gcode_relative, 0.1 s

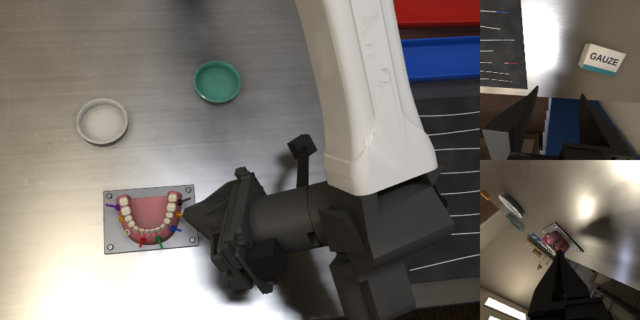R 424 -279 36, 8 -83 -56, 47 52 -71, 2. L 399 297 114, -2 2 -100, 1 100 2, 75. Camera 566 -287 564, -36 10 -93, 1 99 11

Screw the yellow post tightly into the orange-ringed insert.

T1 G91 G1 X0.0 Y0.0 Z0.0 A0.0 B0.0 C0.0 S16.5
